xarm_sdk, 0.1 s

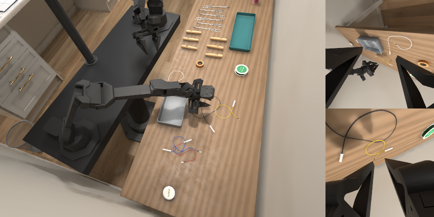R 608 -84 96, 64 34 -69, -20 94 28, 22. L 251 62 162, 51 -52 -69, 39 85 -35, 66. Camera 653 -506 818, -28 38 -88, 90 42 -11
right.set_servo_cartesian([607.7, -84.3, 95.7, 158.2, 41.7, 177.1])
right.set_gripper_position(287)
left.set_servo_cartesian([250.7, 61.8, 162.0, -153.1, 39.3, 173.0])
left.set_gripper_position(850)

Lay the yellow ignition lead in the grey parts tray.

right.set_servo_cartesian([632.9, -53.7, 79.6, 168.3, 49.4, 192.5])
left.set_servo_cartesian([239.6, 60.4, 162.2, -165.8, 46.6, 155.5])
